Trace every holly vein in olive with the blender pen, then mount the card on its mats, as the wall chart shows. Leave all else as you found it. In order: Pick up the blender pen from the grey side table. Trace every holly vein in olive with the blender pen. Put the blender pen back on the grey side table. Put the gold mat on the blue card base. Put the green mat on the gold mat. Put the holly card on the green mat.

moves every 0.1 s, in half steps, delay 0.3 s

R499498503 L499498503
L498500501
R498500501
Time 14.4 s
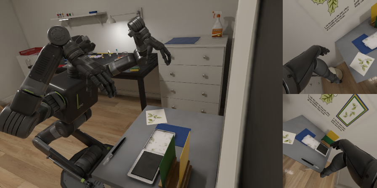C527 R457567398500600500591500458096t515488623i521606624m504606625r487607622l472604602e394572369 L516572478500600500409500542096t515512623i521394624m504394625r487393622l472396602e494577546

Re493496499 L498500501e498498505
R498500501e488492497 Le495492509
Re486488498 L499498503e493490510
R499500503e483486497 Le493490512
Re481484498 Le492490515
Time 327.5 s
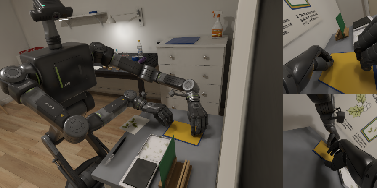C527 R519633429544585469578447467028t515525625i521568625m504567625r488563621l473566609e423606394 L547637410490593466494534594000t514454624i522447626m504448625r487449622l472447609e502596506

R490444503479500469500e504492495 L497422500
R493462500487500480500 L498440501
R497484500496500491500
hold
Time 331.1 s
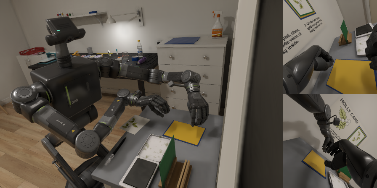C527 R517619430562567459564427476027t515525625i521568625m504567626r488568621l473570609e432620385 L547624410490594466494533594000t514454624i522447626m504448625r487449622l472447609e513604512

R426470443509468521500t500505500i500495500m500495500r500495500l500495500e416484413 L456454438512460503500m500494500r500494500l501494500
R424470440509468521500t500505500i500494500m500495500r500495500l500495500e405472411 L456464438511460502500
R422468436510468523500t500506500i500494500m500495500r500495500l500495500e398456412 L453470438511462502500
R423468438511468522500i500494500m500496500r500495500l500495500e391448419 L452470436511462502500l500499500
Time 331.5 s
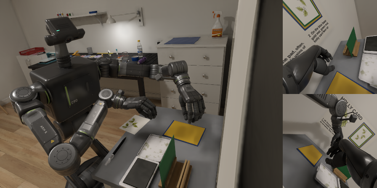C527 R500613417558579479579439488008t515536625i521560626m504558625r488561621l473562609e419615363 L537607396497596473467524591024t515472625i521432627m504434626r487434622l472433609e516594503

R424470440510468520500t500505499i499497499m500499500r500495500l500496500e384442430 L452472433512460503500
R425472441510470520500t500508497i499495498m500498499 L454476437512462503500
R428470442510470520500t501509497i499495498m500498499 L456482438511462502500
R428470442511468522500t501511496i500493497m500497498 L454500439511462502500
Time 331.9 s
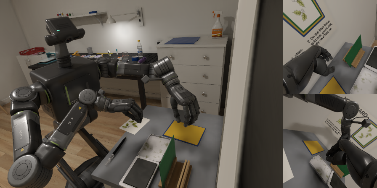C527 R485608405548588496588452504000t515542625i522554626m504552626r488554622l473556609e399607345 L529600383502598481443517580027t515474625i521432626m504432625r487431622l473430609e515586486

R434472447510470520500m500497499 L453516438513462500500
R458480464507482512500t501509497 L456526438512462503500
R485490486t501510497i499494498 L460528445511466502500e432478411
R498498501500498503500t501509497 L475518467506478501500e454482442
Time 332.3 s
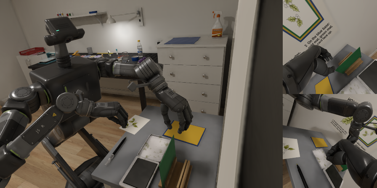C527 R469603394534593511591464521000t515544624i521553626m504551625r488551622l473553609e375596336 L520598371503599490423509563027t515474625i521432626m504432625r487431622l473430609e508579466

Rt501508497i499494498
Rt501506497i499494498m500498499 L500498503500498500500
Rt501507497
Rt501508497
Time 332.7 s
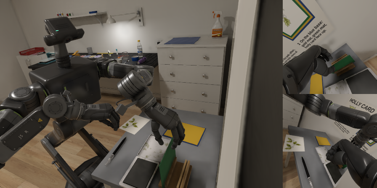C527 R464600389528595516591468527000t515545624i521553626m504551625r488551622l473553609e368592335 L512603359503600499411504545027t515474625i521432626m504432625r487431622l473430609e496575449

Rt501510497i499494498
L500498503
Rt501509497i500494498
Rt501507498i500494498
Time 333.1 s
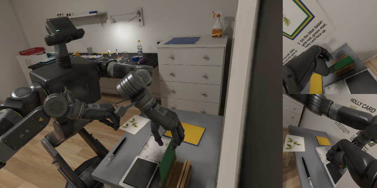C527 R464601389528595516591469527000t514544624i521553626m504551625r488551622l473553609e368592335 L512603359503600499410504544027t515474625i521432626m504432625r487431622l473430609e496575448

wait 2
Rt501506498i499495498
hold
R502498506 L502498506
Rt501507497
hold
Rt501508497i500494498
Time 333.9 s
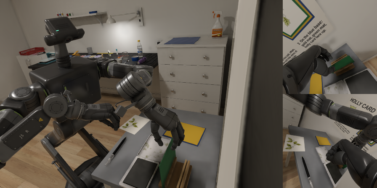C527 R464601389528595516591469527000t514544624i521553626m504551625r488551622l473553609e368592335 L512603359503600499410504544027t515474625i521432626m504432625r487431622l473430609e496575448

Rt502509497
hold
hold
hold
Rt501508497
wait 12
L498510504498500497500
L496522505t500498500i500502500m500502500r500502500l500502500
L496532505499500496500t500495499i500504499m500501500
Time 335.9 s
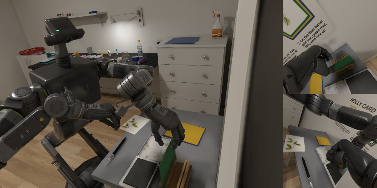C527 R464601390528595516591469527000t515545624i521553626m504551625r488551622l473553609e369592335 L512603360503600499410504544027t515474625i521432626m504432625r487431622l473430609e496575449

L500532503t500497500m500502500r500502500
L500528503t500499500m500501500r500504500l500504500
L500518503t500495499i500503500m500501500
Lt500499500i500501500m500502500l500502500
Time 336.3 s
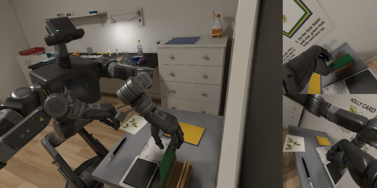C527 R464601390528595516591469527000t515545624i521553626m504551625r488551622l473553609e369592335 L512608360506600498410506544022t515471624i521435625m504433625r487433622l473431609e497578450

L500500503t500497499m500501500
L500498503t501492498i500503499m500503499
Lt500497500i500503500m500504500r500505500l500506500
Lm500504500
